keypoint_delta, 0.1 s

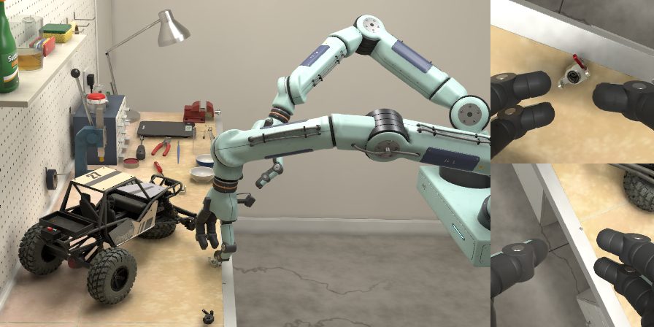R 46 722 1781, -40 79 -47, -88 -19 43, 45, tips 0 -35 177, 15 32 178, -15 33 178. L -44 822 1510, -13 99 0, 45 6 -89, 33, tips 0 29 159, 15 -27 160, -15 -27 160. Camera 860, 2 36 93, 100 -4 0

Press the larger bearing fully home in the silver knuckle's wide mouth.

R500500500504501498496499502t500500500i500500500m500500500 L503495499526503491486500511t500511506i500488506m500489506
